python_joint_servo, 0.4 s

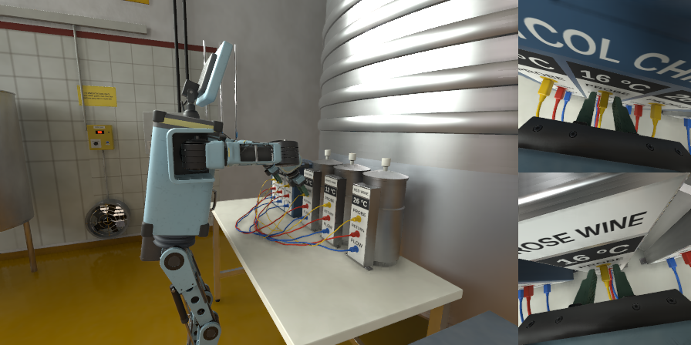R joints 99 6 -105 74 -121 66 -100, 599 10 201, 56 0 -83, -1 -100 0, 30. L joints 102 52 -108 94 -119 50 -124, 599 329 203, 58 1 -82, 2 -100 0, 30. Torso joints 511. Base. Camera -92 -1095 546, 35 92 -18, 93 -36 1
right.servo_j([1.728, 0.099, -1.827, 1.297, -2.108, 1.156, -1.739])
right.gripper.move(0.030)
left.servo_j([1.778, 0.914, -1.883, 1.633, -2.074, 0.881, -2.163])
left.gripper.move(0.030)
torso.move(0.511)
base.move(0.000, 0.000, 0.000)

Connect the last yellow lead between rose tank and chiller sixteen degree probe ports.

right.servo_j([1.751, 0.117, -1.822, 1.365, -2.106, 1.189, -1.704])
left.servo_j([1.799, 0.947, -1.880, 1.695, -2.081, 0.912, -2.146])
